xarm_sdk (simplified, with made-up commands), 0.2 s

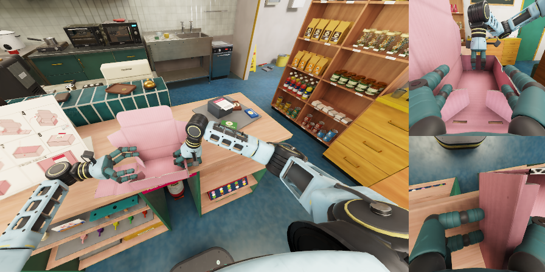R 475 -73 866, 2 23 -97, 9 97 23, 4, tips 19 2 106, 19 22 113, -19 22 113, -19 3 105. L 497 127 951, -8 -100 -5, -100 8 0, 86, tips 19 51 132, 19 -51 131, -19 -51 130, -19 51 131. Base. Head -20 45. Camera 129 -28 1387, 66 -24 -71, -34 -94 0
right.set_servo_cartesian([474.7, -72.7, 866.4, 166.5, -0.1, 174.5])
right.set_gripper_position(28)
right.move_thumb(18.6, 2.4, 105.6)
right.move_index(18.6, 22.3, 112.5)
right.move_middle(-18.6, 22.4, 112.8)
right.move_ring(-18.6, 2.7, 105.0)
left.set_servo_cartesian([496.6, 126.7, 951.2, -176.8, -87.1, -97.7])
left.set_gripper_position(655)
left.move_thumb(18.8, 51.1, 131.5)
left.move_index(18.6, -51.2, 130.8)
left.move_middle(-18.6, -51.2, 130.5)
left.move_ring(-18.6, 51.3, 130.6)
base.move(0.0, 0.0, 0.0)
head.move(-19.7, 45.0)

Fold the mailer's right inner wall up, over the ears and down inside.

right.set_servo_cartesian([475.4, -69.2, 859.3, 160.4, -0.2, 174.5])
right.set_gripper_position(0)
right.move_thumb(18.6, 6.4, 103.6)
right.move_index(18.6, 16.3, 107.0)
right.move_middle(-18.6, 15.9, 106.8)
right.move_ring(-18.6, 7.7, 103.6)
left.set_servo_cartesian([497.4, 126.6, 945.7, -183.2, -87.1, -91.1])
left.set_gripper_position(656)
left.move_thumb(18.8, 51.3, 131.5)
left.move_index(18.6, -51.1, 130.7)
left.move_middle(-18.6, -52.0, 130.7)
left.move_ring(-18.6, 49.9, 130.8)
base.move(0.0, -0.2, 0.0)
